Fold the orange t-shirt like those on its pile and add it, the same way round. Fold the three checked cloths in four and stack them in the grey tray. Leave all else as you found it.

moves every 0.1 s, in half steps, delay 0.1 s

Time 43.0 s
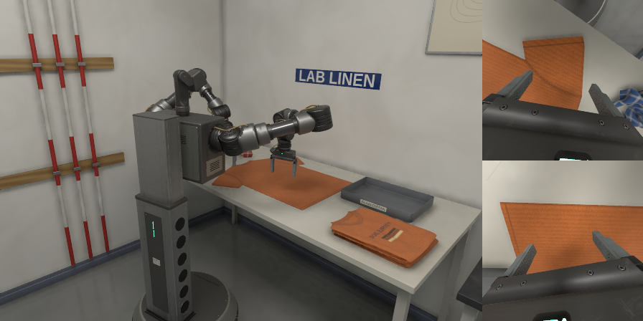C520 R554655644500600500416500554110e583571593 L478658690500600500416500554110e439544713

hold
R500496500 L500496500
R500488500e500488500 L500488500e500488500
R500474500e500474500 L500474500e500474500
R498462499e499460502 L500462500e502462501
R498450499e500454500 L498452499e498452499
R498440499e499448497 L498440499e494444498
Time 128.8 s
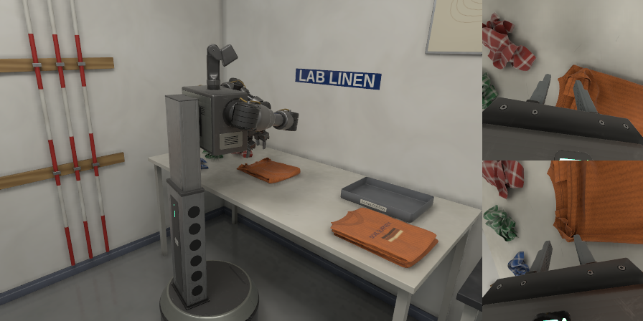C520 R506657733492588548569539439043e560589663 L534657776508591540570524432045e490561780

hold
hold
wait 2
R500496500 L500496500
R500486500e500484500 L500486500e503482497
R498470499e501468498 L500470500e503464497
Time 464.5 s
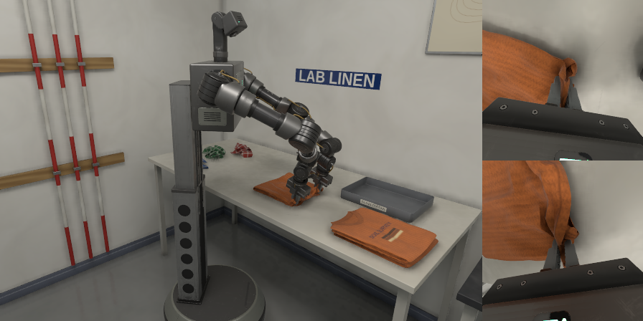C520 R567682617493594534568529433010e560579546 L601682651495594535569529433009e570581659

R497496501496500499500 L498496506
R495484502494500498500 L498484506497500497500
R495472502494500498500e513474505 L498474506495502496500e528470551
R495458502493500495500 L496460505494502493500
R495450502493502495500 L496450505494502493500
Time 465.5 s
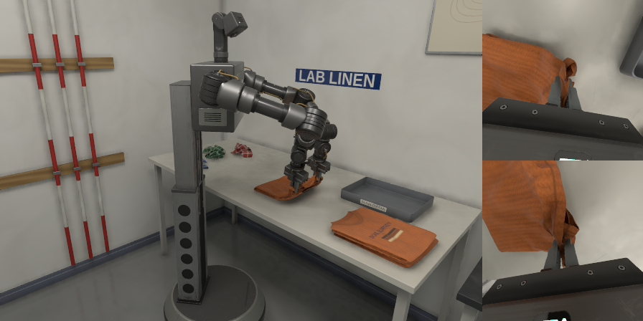C520 R565665618500597524568518429009e565565549 L600665653503597526568517429008e582563682

R494446504492502497500 L494446504491502497500e513442539
R494444504492502497500 L496444505491502495500e511444540
R494446504491500495500 L496446505491500495500e507454539
R496452505491502495500 L494450504491502495500
R496458505493502495500 L496458505492502497500
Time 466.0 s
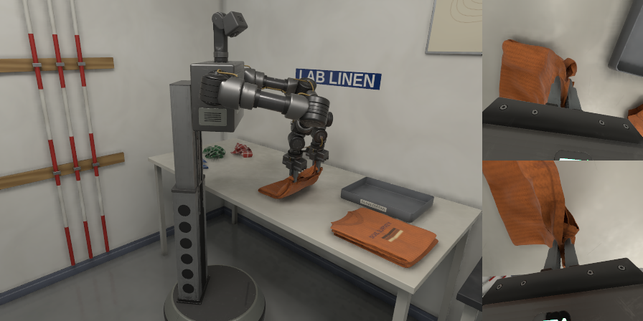C520 R564652619503598518568511427009e568555553 L599652654508598518568508427008e584551691

R497470503 L497470503494502498500
R497480501496500499500 L500480500496500499500
hold
L500496500
hold
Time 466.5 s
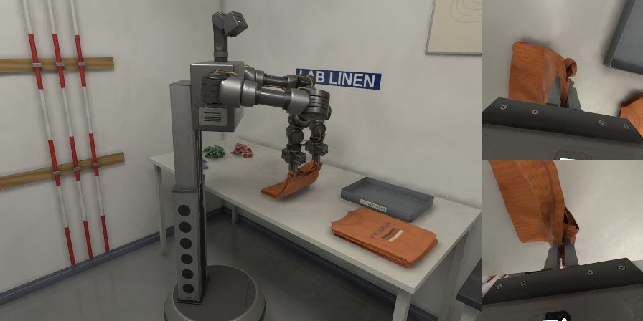C520 R563648620505599516568509427009e569551555 L598648655509598515568505427008e584548695

hold
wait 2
R501492498 L501494498499500497500
R501484498498500499500 L501486498
R501468498497500497500 L501470498e502464505
R498456499 L501456498497500497500e504446501
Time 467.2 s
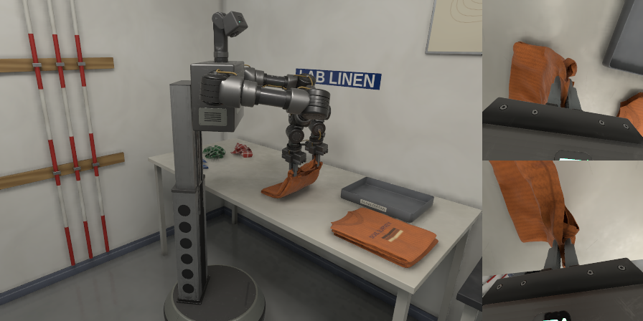C520 R564646620505599515568508427009e569549555 L598646655510598515568504427008e585546695

R501442498495502496500 L501440498497502497500
R501432496493502495500 L501432498495502496500
R503428499493502495500 L501430498495502496500e496444516
R501428498493500495500 L503430499495500496500e495432507
R501428498493500495500 L503430497495500496500e493428506
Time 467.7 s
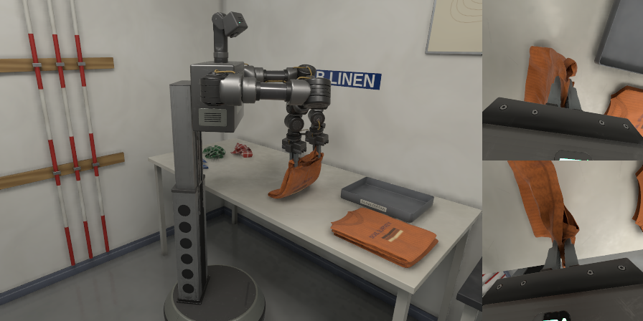C520 R564633619508599512567503426009e570539557 L599633654513598512567501426008e585535698

R502428494493500495500 L503430497
R501428496493502495500 L501430496495502496500
R501428496494502493500 L501428496495502496500
R501428498494502493500e487422512 L503430499495502496500e486444514
R503428499493500495500e479406516 L503430499495500496500e483430506
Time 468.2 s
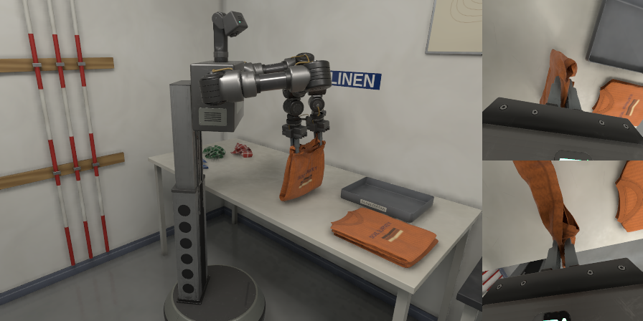C520 R564616618512599507567497425009e569524560 L599617653516598508566496425008e583521701

R503434497495500496500e477412515 L501436496e482434504
R501444496495502496500 L499444496497500497500e483450505
R499458497 L501460498
R501474498 L503474499
R503488499498500499500 L502488501498500499500
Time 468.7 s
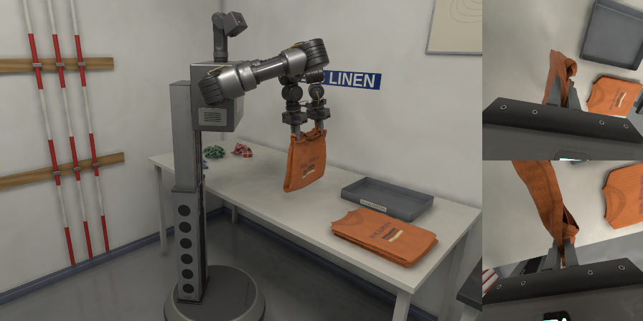C520 R564601618516599503566492425009e564506562 L600602653518598506566492425008e579507703

hold
hold
hold
hold
hold
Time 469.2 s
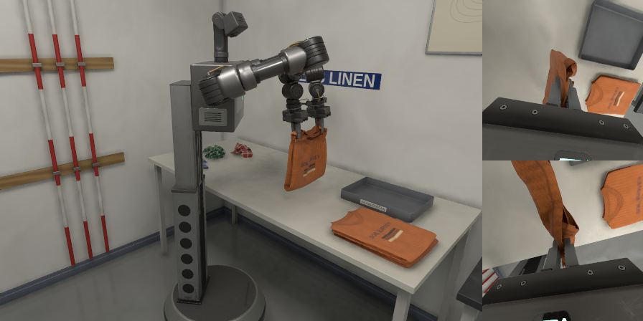C520 R565600618516599503566492425009e564506562 L600601653518598505566491425008e579507703

hold
hold
hold
hold
hold
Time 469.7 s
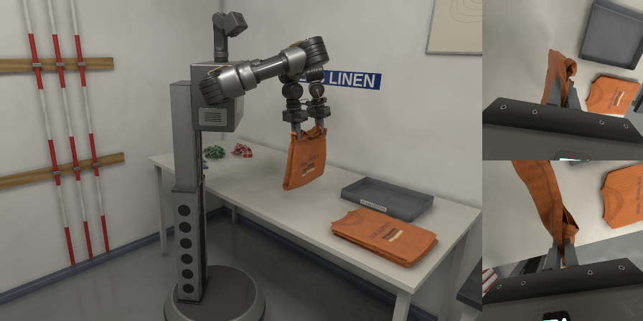C520 R565600618516599503566492425009e564506562 L600601653518598505566491425008e579507703

hold
hold
L500498500
hold
hold
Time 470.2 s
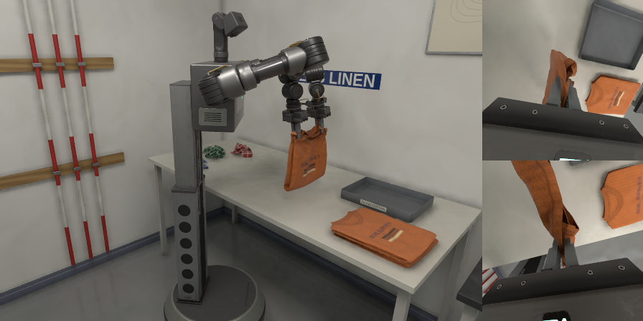C520 R565600618516599503566492425009e564506562 L600601653518598505566491425008e579507703

B499500496
B496500487
B491500473
R497498497 L498498495 B487500460
L496496494501502498500 B484501449
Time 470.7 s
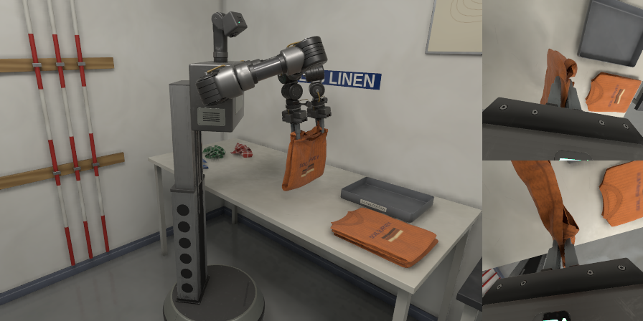C520 R564600615516599502563492423009e560506559 L600602649518598504563491423008e580507700

L496496494 B480501439
R498498495 L497498497 B477501431
B475502425
B475502420
L498500499 B474502418
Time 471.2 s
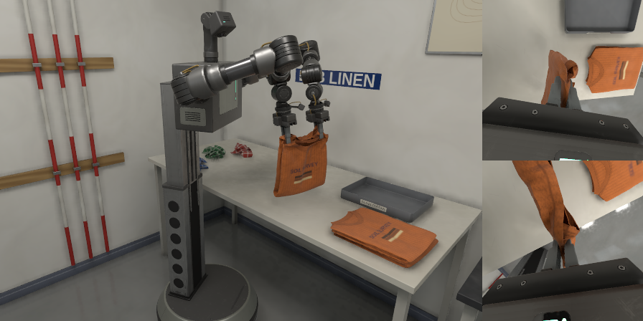C520 R547600593516599498542491410009e526506538 L590601617519598499542491410008e583507668

R498498499500502500500 B473502420
B474502421
L499498502 B475502425
B477502431
R499500502 B480501441
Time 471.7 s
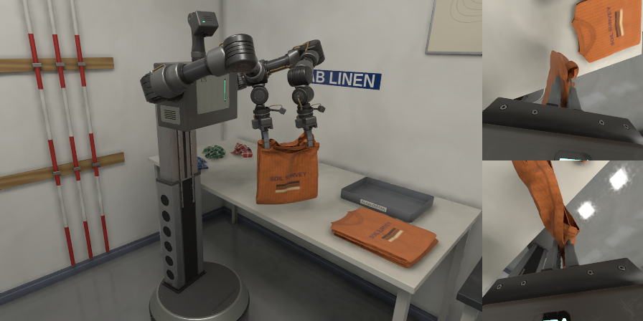C520 R524600576515599494518492402009e495506529 L572601588519598494517491402008e580507642

B483501449
L503500503 B487501460
R504500501 B491501472
B496500485
R503500503 L503500503 B501500496
